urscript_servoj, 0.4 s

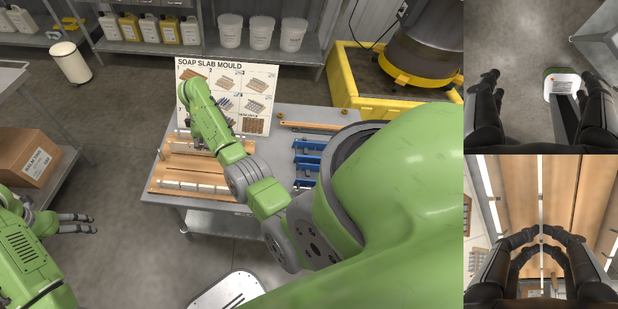R joints 4 13 48 43 130 133 -14, 580 -236 87, -3 -2 -100, -77 64 1, 0, tips 19 -6 146, 18 8 146, -18 7 146, -18 -6 145. L joints 10 -20 78 54 121 146 -159, 477 268 128, 0 0 -100, 0 -100 0, 126, tips 18 74 147, 18 -74 147, -18 -74 147, -18 74 147. Torso joints 739. Base. Head -33 55. Camera 94 -40 766, 48 -31 -82, -55 -84 0
servoj([0.0655, 0.2193, 0.8431, 0.7482, 2.2629, 2.3234, -0.2379]) # right
rq_move(255) # right
set_thumb([0.019, -0.006, 0.146]) # right
set_index([0.018, 0.008, 0.146]) # right
set_middle([-0.018, 0.007, 0.146]) # right
set_ring([-0.018, -0.006, 0.145]) # right
servoj([0.1769, -0.3454, 1.3541, 0.9473, 2.1127, 2.5564, -2.7764]) # left
rq_move(0) # left
set_thumb([0.018, 0.074, 0.147]) # left
set_index([0.018, -0.074, 0.147]) # left
set_middle([-0.018, -0.074, 0.147]) # left
set_ring([-0.018, 0.074, 0.147]) # left
set_torso([0.739])
set_base([0.000, 0.000, 0.0000])
set_head([-0.5789, 0.9638])

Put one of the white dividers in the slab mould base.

servoj([0.0671, 0.2161, 0.8162, 0.7631, 2.2881, 2.2885, -0.2161]) # right
set_thumb([0.019, 0.026, 0.124]) # right
set_index([0.018, -0.038, 0.109]) # right
set_middle([-0.018, -0.035, 0.112]) # right
set_ring([-0.018, 0.035, 0.112]) # right
servoj([0.1768, -0.3442, 1.3535, 0.9463, 2.1126, 2.5564, -2.7763]) # left
